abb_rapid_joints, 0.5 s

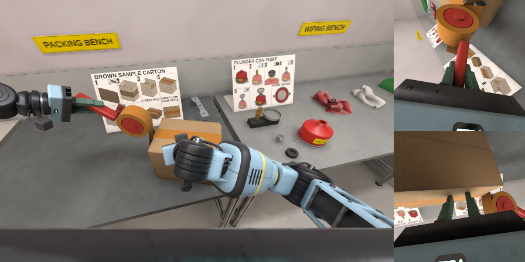R joints 59 9 -71 119 12 -98 62, 414 60 203, 72 25 -65, -32 95 0, 28. L joints 95 77 -92 100 135 -38 12, 508 331 291, 53 -71 -47, 5 58 -81, 22. Torso joints 519. Base. Head 0 45. Camera 88 1 596, 71 0 -71, 0 -100 0
T_ROB_R: MoveAbsJ [59.3,8.9,-70.8,119.2,11.5,-98.3,62.4], vmax, fine, tool0;
T_ROB_R: g_MoveTo 28.0;
T_ROB_L: MoveAbsJ [95.3,77.3,-91.9,100.4,135.2,-37.5,12.5], vmax, fine, tool0;
T_ROB_L: g_MoveTo 22.2;
Set_torso [519.2];
Set_base [0.0,0.0,0.0];
Set_head [0.0,45.0];

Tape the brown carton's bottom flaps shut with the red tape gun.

T_ROB_R: MoveAbsJ [58.8,9.0,-71.2,117.9,12.5,-98.0,62.1], vmax, fine, tool0;
T_ROB_L: MoveAbsJ [109.9,72.9,-93.6,107.9,103.5,-50.0,38.9], vmax, fine, tool0;
T_ROB_L: g_MoveTo 0.1;
Set_torso [518.4];
Set_base [-0.1,-0.1,0.0];
Set_head [0.0,44.9];
